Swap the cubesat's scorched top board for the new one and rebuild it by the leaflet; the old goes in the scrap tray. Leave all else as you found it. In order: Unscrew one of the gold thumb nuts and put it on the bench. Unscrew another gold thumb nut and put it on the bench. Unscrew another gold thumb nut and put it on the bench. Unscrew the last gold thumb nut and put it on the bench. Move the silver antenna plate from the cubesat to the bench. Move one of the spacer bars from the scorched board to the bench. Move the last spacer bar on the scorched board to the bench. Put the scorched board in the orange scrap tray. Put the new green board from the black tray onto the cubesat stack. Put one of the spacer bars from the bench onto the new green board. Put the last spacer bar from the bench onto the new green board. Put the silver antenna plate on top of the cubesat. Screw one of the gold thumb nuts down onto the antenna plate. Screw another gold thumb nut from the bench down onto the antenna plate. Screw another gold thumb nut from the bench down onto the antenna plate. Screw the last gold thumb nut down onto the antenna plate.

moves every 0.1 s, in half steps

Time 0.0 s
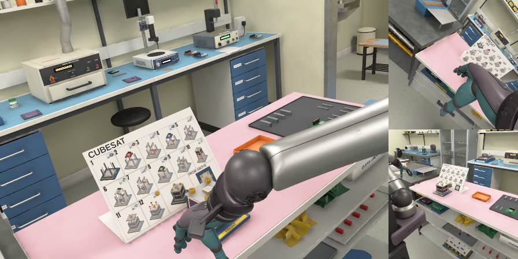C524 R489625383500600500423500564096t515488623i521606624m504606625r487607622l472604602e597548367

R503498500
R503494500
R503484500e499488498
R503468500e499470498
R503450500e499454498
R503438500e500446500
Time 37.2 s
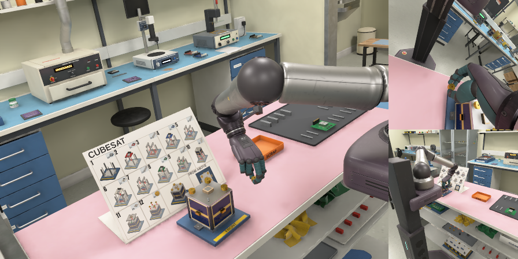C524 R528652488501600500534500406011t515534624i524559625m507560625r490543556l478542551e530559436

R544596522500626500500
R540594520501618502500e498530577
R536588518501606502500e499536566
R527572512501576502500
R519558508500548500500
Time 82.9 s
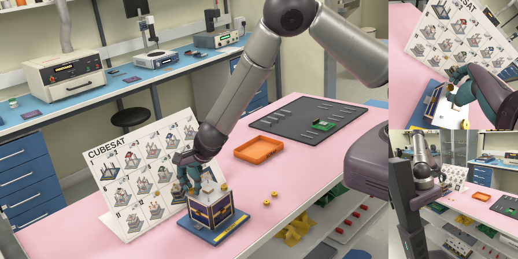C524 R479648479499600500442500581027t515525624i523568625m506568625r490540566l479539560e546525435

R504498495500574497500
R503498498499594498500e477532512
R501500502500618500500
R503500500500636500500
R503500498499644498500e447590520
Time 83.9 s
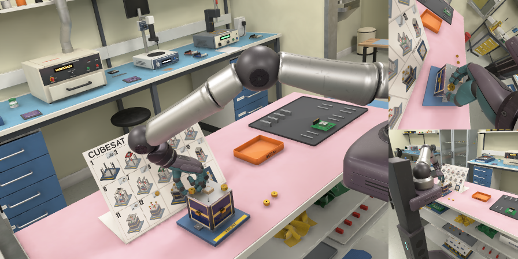C524 R479648479500600500595500532027t515525624i523568625m506567625r490540566l479539560e531555447

R504498502499556498500
hold
hold
hold
hold
hold
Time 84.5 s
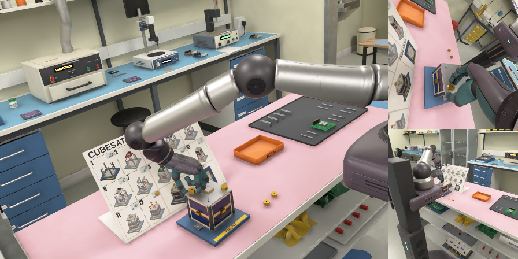C524 R479648479501600500599499517027t515525624i523568625m506567625r490540566l479539560e530561451

hold
hold
R504500502m500501501
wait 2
Rt500504500i500496500m500496500
R506500501501498502500
Rt500504500m500495500
Rt500504500i500496500m500496500
R502498499500496500500i500496500m500496500
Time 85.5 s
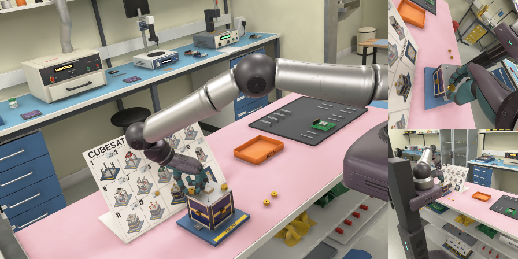C524 R479648479500600500598500517018t515529624i523563625m506561625r490540566l479539560e530560451

R502498499500492500500t500499500i500496500m500495500
R502498499500484500500i500496500m501500500
R502498499500472500500i500496500
R502498499500448500500i500496500e509464476
R503498498498424501500t500505499i500499499m500496499l500500499
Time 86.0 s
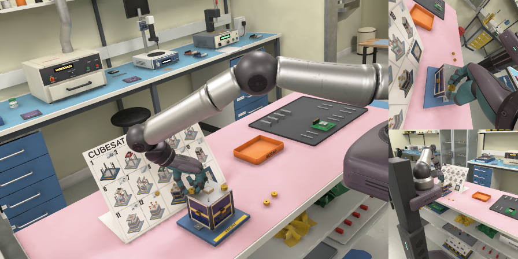C524 R479649479501600500594499533017t515528624i524559626m507561626r490540566l479539560e530557449

R503498498498396501500t501515496i499495497m499491497r500501498l500500498
R503496498501376502500t502523493i498491496m499488495r500500497l501500497
R504496499501362502500t502523492i498489496m499488495
R504496499503358500500t501522492r500500497l501501497
R506496501502356499500r500500497e550410477
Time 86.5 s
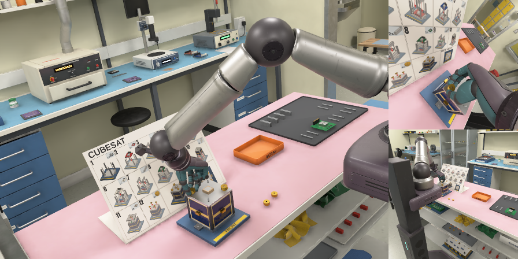C524 R479649479500600500534500594011t517532624i524557624m506558625r490540563l479539557e537538438

R506496501502356499500t500522492l501500498
R506496501500356500500r500500497l500500498
R506496501501360502500
R507498500500376500500t499523491m500491495r500501497l500500498
R510498500499392498500r500501497l500501498e496518425
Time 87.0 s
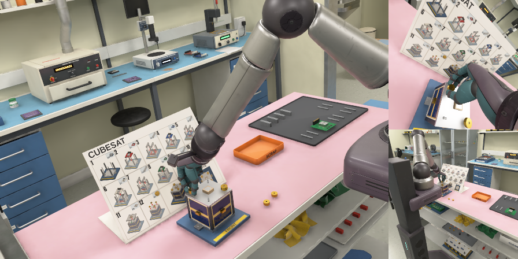C524 R479649479500600500436499577011t517531624i524557625m506558625r490540559l479540554e545526434

R510496500499404498500e486534431
R508496501500396500500e478540467
R505496504500380503500t498519493m499488495r500501499l500501499
R505496506500366503500e469534566
R505496506500360503500e468540587
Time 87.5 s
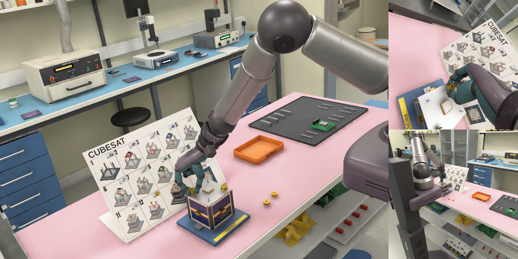C524 R479649478500600500400500504011t516533623i524558625m506560625r490542557l478541551e541532432

R505496506498358501500m500487494r499501499l500501499e467550590
R505496506498356501500e468562587
R505496506500356500500
R505496506500356500500
R504496505500358500500
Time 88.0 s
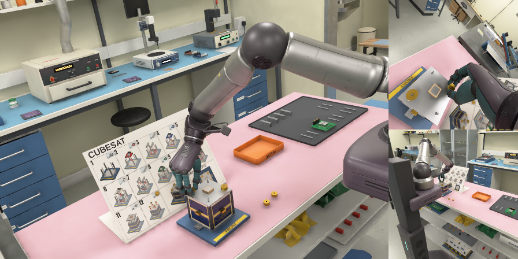C524 R479648479500600500448500415011t516533624i524558625m507559625r489542556l478542551e535545448

R502496506499358498500
R502496506499358498500
R502498506500358500500
R501498504500358500500
R502496503500356500500
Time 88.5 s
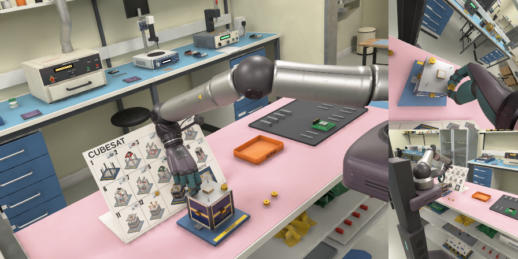C524 R479648479500600500549500413011t515533624i524558625m507560626r489542556l478542551e530564455

R501498502502356499500
R501498502503356500500
R502498499503358500500
R502498499500358500500t501518494i498492497m499488494r500501500e500492370
R502498499502356499500t501516495i498493498m499489495e509494338
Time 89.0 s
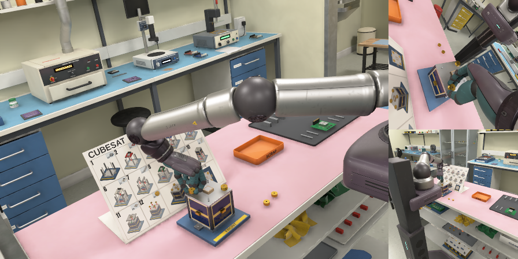C524 R479649479499600500600501500011t514532624i524557625m507559625r489543556l478542551e528571440

R503498498502358499500t501519493i498492497m499489494e523508318
R503496498502394499500t501522492i498491497m499488495e530516353
R503494498502440499500
R503496500
Ri498490496
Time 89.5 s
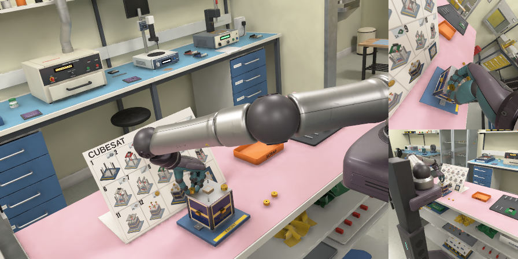C524 R479648479501600500577499563011t516532624i524557625m505558625r490543556l478542551e532572414

R504498499501500502500
hold
hold
hold
Re498484511
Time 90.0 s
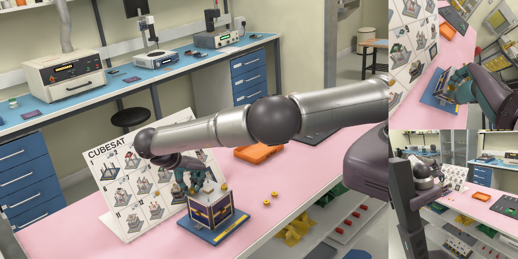C524 R479648479501600500577499564011t516532624i524557625m505558625r490543556l478542551e532572414

Re497470520
Re496460528
Rt499520493i498492497m500491495e497460530
Rt499509497i499497499m500496498
R504498499500504503500t500499500i500501500m500501500
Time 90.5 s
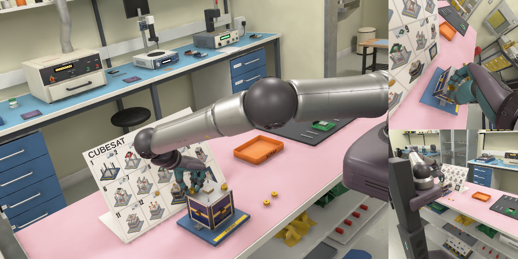C524 R479648479501600500577499564012t516531624i524557625m506558625r490543556l478542551e531564418

R503498498500510503500t500498500i500503500m500503500
R502498499498514501500t500496500i500504500m500504500
R502498499500526500500t499494500i500510500m500509500r500499502l500499501
R501500502500542500500i500510500r500498506l501498505
R501500502500574500500t500499500i500507500r500499504l501498504
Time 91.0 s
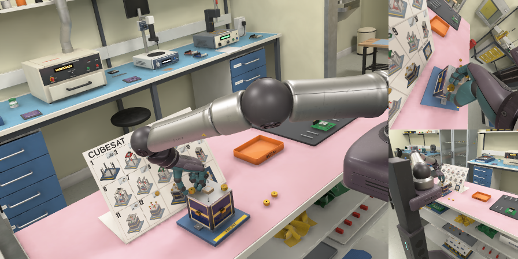C524 R479648479500600501588499548029t515524624i524568625m506567625r490542559l478540553e530566422

R501500502498608501500t500501500i500502500m501502500r501497504l501498506
R503500500498634501500i500499500r501498504
R506500501498646501500l501499504
R506498501498650501500r500500502
R506494501497652500500r499500502
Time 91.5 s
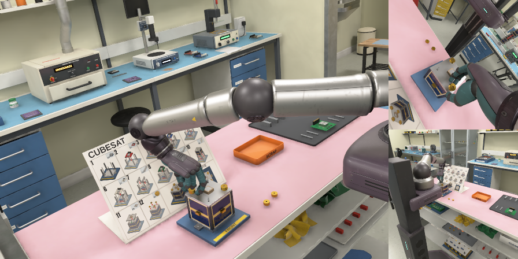C524 R479649479500600501588501453027t515525624i524567625m506568625r491540564l479539559e528573448

R506494501497652500500
R504496499498652501500
R504498499498652501500r500501501
R503498498498652501500
R504496499498652501500
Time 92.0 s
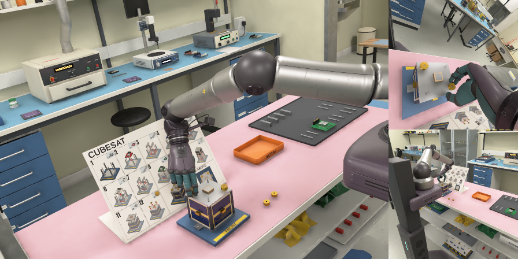C524 R479648479501600500496500400027t515525624i524567625m506568625r490540566l479539559e530559452

R504496499500650503500
R506496498501650502500
R506498498501650502500
R506498498500652500500
R507498500500652500500
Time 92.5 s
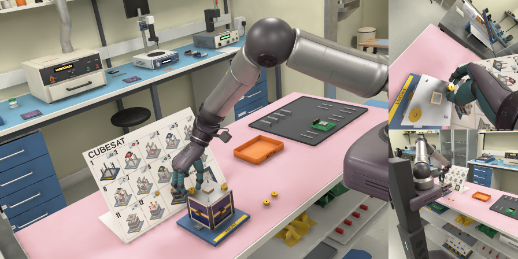C524 R479648479500600499408500460027t515525624i524567625m507568625r490540566l479539559e536540439

R507498500502650499500e535456396
R507500500502650499500
R507498500503632500500
R507500500503610500500
R506498501503586500500
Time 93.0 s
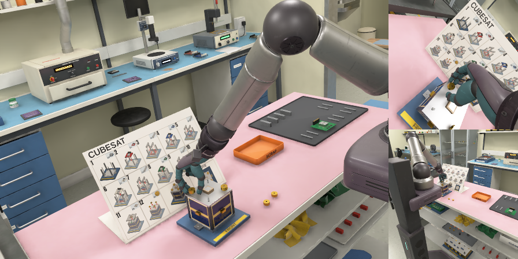C524 R480649479500600499416501554027t515526624i524567625m507568625r490540566l479539559e543531424

R500496500503572500500e522452589
R500494500503568500500
R500494497502570499500
R504496495502572499500
R504498495502574499500
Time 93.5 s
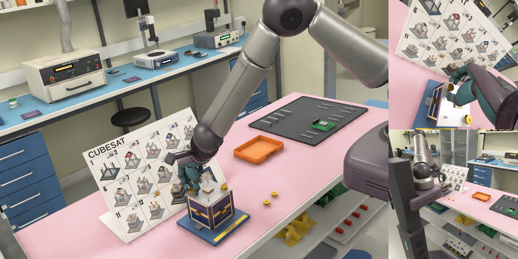C524 R479648479499600500455500589027t515525624i524567625m507568625r490540566l479539559e546525437

R503500498502586499500
R503500500499608498500e464550509
R501498502499630498500
R503500500499644498500
R503500498499648498500e445606536
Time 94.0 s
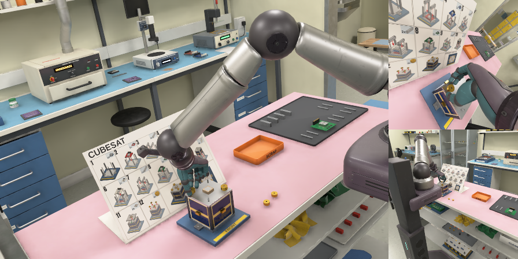C524 R479648479500600500540500592027t515525624i524567625m507568625r490540566l479539559e538536438

R503500498500650500500
R502498499500628500500
R503498500499580498500
hold
hold
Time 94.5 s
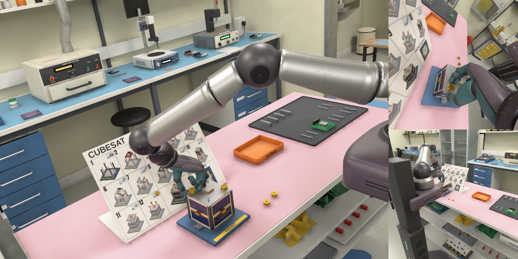C524 R479648478500600500589500546027t515525624i524567625m507568625r490540566l479539559e531553446

R504498502500502500500
hold
hold
Rt500504500i500496500m500496500
R503498500501498502500t500505500m500495500
hold
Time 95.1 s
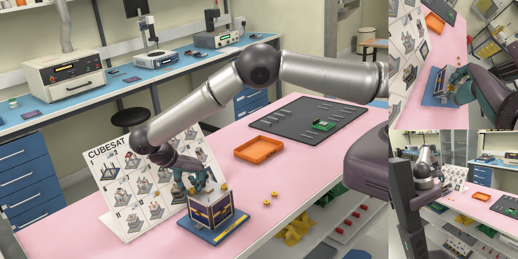C524 R479648479500600500589500546022t515528624i524565625m507565625r490540566l479539559e531554447

R503498500500496500500t500504500i500496500m500495500
R503498500500496500500t500504500i500496500m500495500
R503498500500492500500t500499500i500496500m500495500
R503498500500484500500i500496500m500499500
R504498499500472500500i500495500
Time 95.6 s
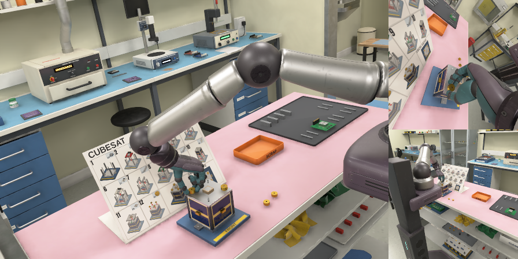C524 R479648479500600500587500550016t515529625i524560625m507560626r490540566l479539559e531553446

R504498499500450500500t500503499i499500500m500498499
R503498498500426500500t501512497i499497498m499494498r500500499l500501499
R503498498501396502500t502519494i498494497m499491496r500500497l500500497e531422464
R504498499501374502500i499492497l501500497
R504496499500360500500t501518494m500491496r500500497l501500497
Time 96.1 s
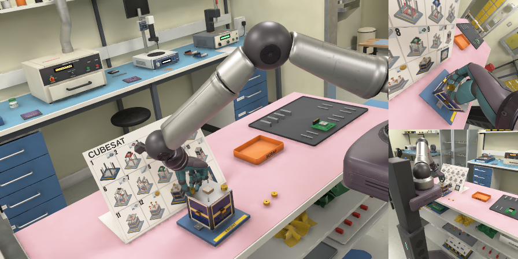C524 R479648479500600500544500590012t516532624i523558625m506558625r490540563l479539557e536540440

R504496499500356500500t500519494i498491497m500491496r500500497l501501497
R504496502500354500500t500522493m500490496
R506496501501358502500t500523492i498491497r500500497l500500498
R507496500501376502500r500501497l500500498
R507498500500398500500
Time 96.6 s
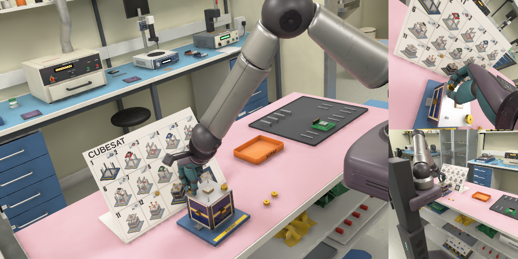C524 R479648479500600501444499583011t516532624i524558625m506558625r490540559l479540553e545525435

R508500501499414498500e492526426
R508498501499414498500i498489496m499489495r500501498l500501499e482544429
R507498502500396500500e476542471
R504498502500378503500t499519493i497487495m499488494l500501499
R504498505500364503500r499501499l500501499
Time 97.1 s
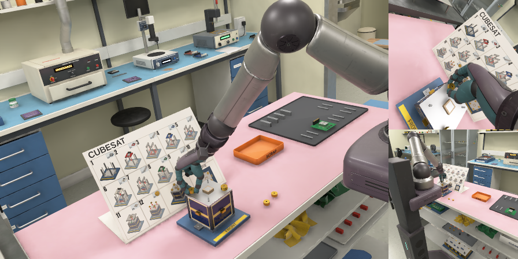C524 R480648478501600500403501523010t516534624i524560625m505559626r490542557l478541552e542531428

R504498505500358503500
R504498505498356501500e467552592
R504498505498354501500
R504498505500354500500
R504498505500354500500t499520492m501488494r500501499
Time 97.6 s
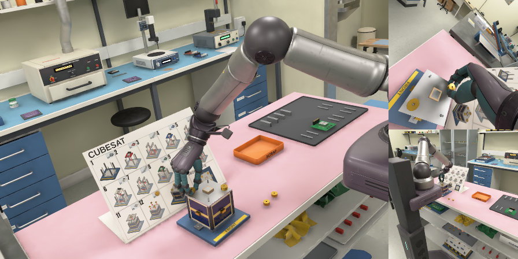C524 R480648479500600500433500426010t515534624i523559625m505559625r490542556l478542551e536542446

R502498503499354498500
R502498503499356498500
R502498503499356498500
R502498503500356500500
R502498503500356500500
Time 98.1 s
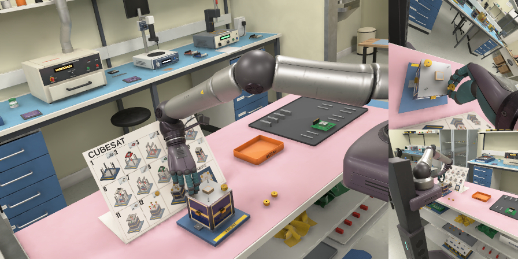C524 R479648479500600500535500406011t514533624i523558625m506559625r490543556l478542551e530561455

R501498502500356500500
R501498502500354500500
R502498499502354499500t502520493i498490496
R502496499502354499500
R503496498502354499500e502486353
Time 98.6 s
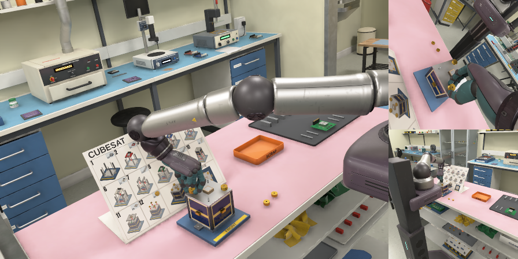C524 R479648479500600500599500486011t512533624i523558625m506560625r490543556l478542551e528571444

R503494498500354500500t504521492e516494321
R503490498500368500500e527514320
R504488499502412499500
R503490500503456500500
hold
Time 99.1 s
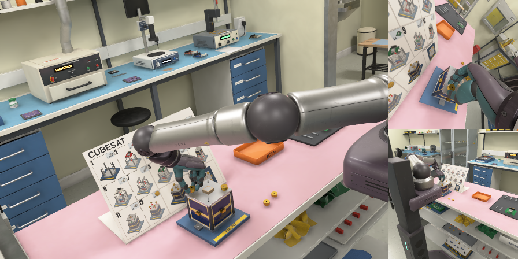C524 R479647479501600500578500563011t514532624i523558625m506559625r490543556l478542551e532571415

Ri498491497
Rt502515495i499494498m499491496
hold
hold
R503498498
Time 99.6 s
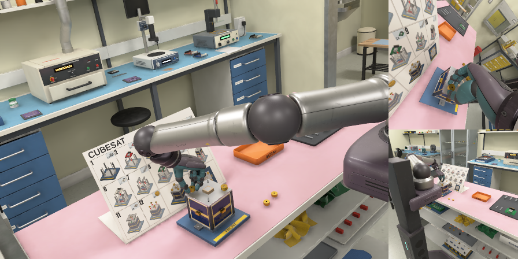C524 R479647479500600500577500564011t514532624i524558625m505558625r490543556l478542551e532571414

hold
hold
hold
R502486499
R502474499
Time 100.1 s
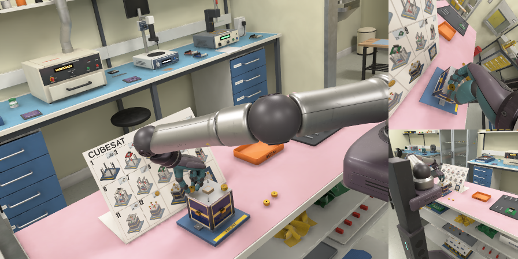C524 R479647479500600500577500563011t514532624i524558625m505559625r490543556l478542551e532571413

R502462499
R506458501500502500500
R519462506500516500500
R538470517500536500500
R567484532500566500500
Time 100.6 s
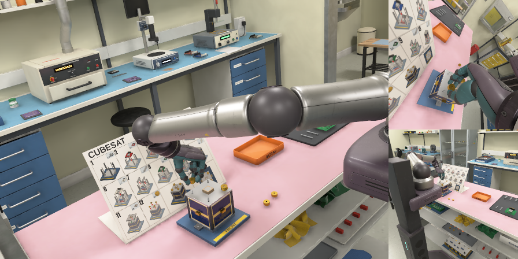C524 R481639479500600500582499557011t514532624i524558625m505559625r490543556l478542551e532567414

R591498544500594500500
R608506554500612500500
R616510555500620500500t501517495i498492497m500490495
R619510556500622500500t502519494i498491497m500489495
R619512556498624501500t502521492i498490496m500488494
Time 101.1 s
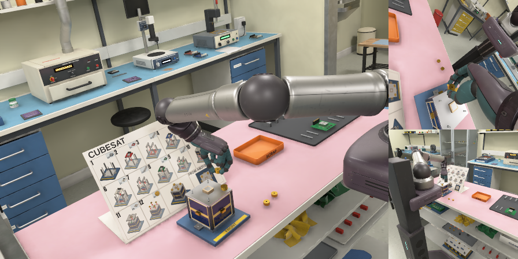C524 R503640490500600501598500482011t514532624i524558625m505558625r490543556l478542551e530564427

R615518554498624501500e498470597
R611528552497622500500e501474602
R604546549499622498500
R599562546499622498500
R594572545500622500500
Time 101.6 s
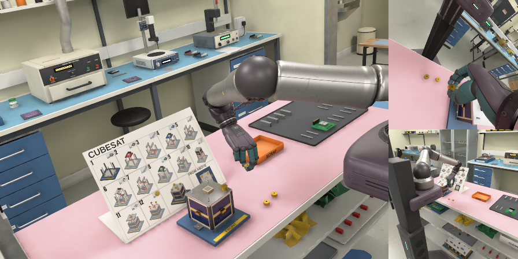C524 R526648502500600500545500411010t514533624i524558625m506558625r490543556l478542551e530560448

R592576543500622500500
R592578543500622500500
R592578543500622500500e520528597
R586574541501614502500e522528586
R578570537501600502500
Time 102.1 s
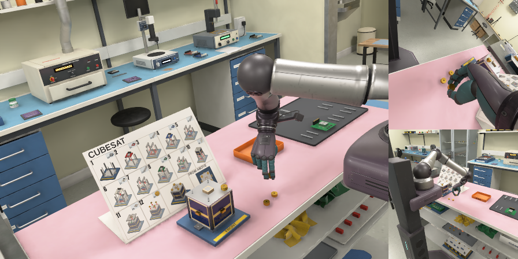C524 R545665511501600499457499410010t514533624i524558625m506558625r490543556l478542551e533565468

R556558525501572502500
R536548515500544500500
R515536506
R506530501t501517495i498491497m500489495
Rt501514496i498493498m500491496
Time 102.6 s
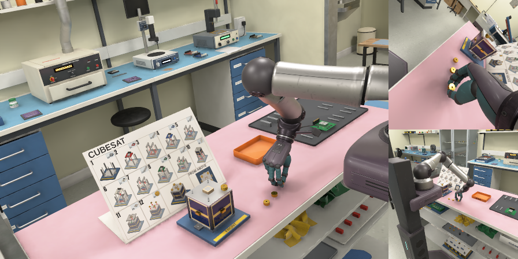C524 R552676514500600499429499429010t514533624i524558625m506558625r490543556l478542551e536570477

R503508500503500500500
Rt501516495i498493497
Rt501518494i498491497m500489495
Rt502520493i498490496m500488494
Rt502521492
Rt501511497i499495498m500494497
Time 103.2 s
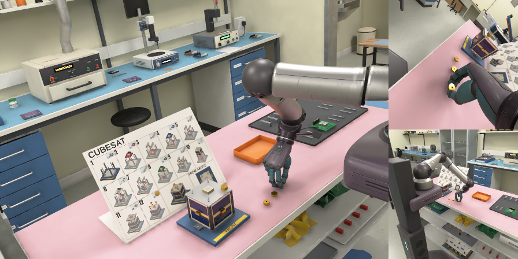C524 R552677514500600500429500430011t515532624i524558625m506558625r490543556l478542551e536570477

Rt499500500i499500500m499500500
Rt500498500i500502500m499502500
Rt500495500i500504500m499504500
R502496499t500492500i500509500m500509500r500499502l500499501
R502486499t500491500i500510500m501510500r500497503l501497503
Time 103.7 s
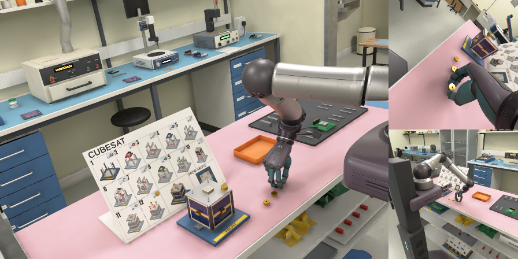C524 R552677515500600500429500430018t515529624i524562625m505563625r490543556l478541551e536570477

R499474496498504501500t500492500i500509500r500498506l501498505
R494462492498512501500t500499500i500503500m501502500r500499504
R481450482500534500500i500499500m500499500r500500503
R460438470500564500500t501503501r500500502l500501503e490422440
R445428456500592500500r500500502e492402416
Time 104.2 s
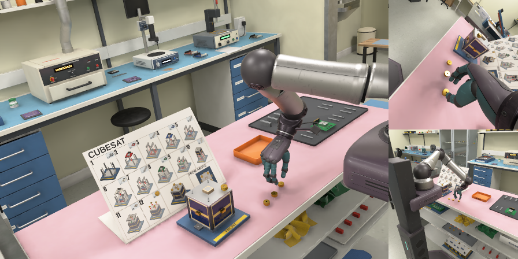C524 R549669512500600500418500443030t515524624i524569625m506569625r490540562l479539556e535562473

R433420448500610500500r500500502l500500503e498384384
R430418443500618500500r500500502e512372356
R427416440500622500500r500500502e531370332
R429418438501622502500r500500502e554372319
R428420441501620502500e580378323
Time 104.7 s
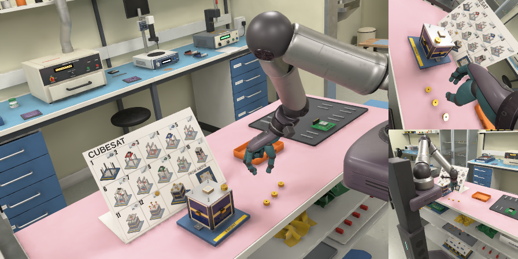C524 R533651500500600500403500525028t515525625i524568625m506569625r490540565l478539559e539535442

R428430441501618502500e594394342
R423444440500618500500e591420372
R416462435500618500500
R407480430502620499500
R409492428502622499500
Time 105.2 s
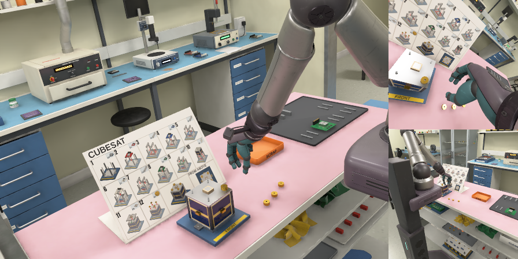C524 R516641488499600500458500591028t515525625i524568625m506569625r490540566l478539559e555519417

R421500434502622499500
R440502450500622497500
R464502469499622498500
R483502488499622498500
R495502496499622498500
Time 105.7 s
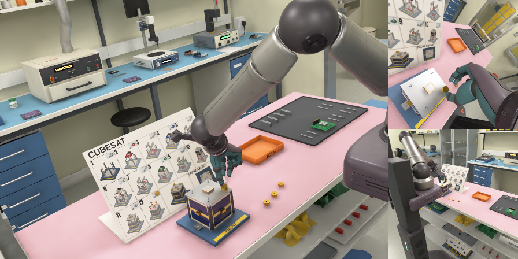C524 R504641478499600501547500588028t515525625i524568625m506569625r490540566l478539559e547530413

R498500501499612498500
R500500503499588498500
R500498503499560498500
R500498503500532500500
hold
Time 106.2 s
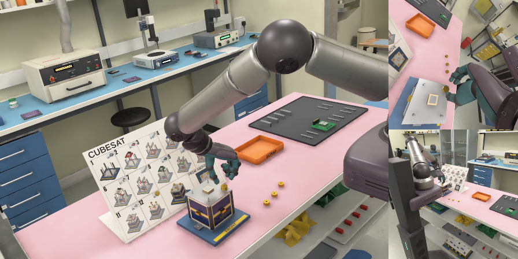C524 R503641478500600500588499547028t515525625i524568625m506569625r490540566l478539559e539539421

hold
hold
R504500502
hold
R503504500500510500500
R503514500500532500500
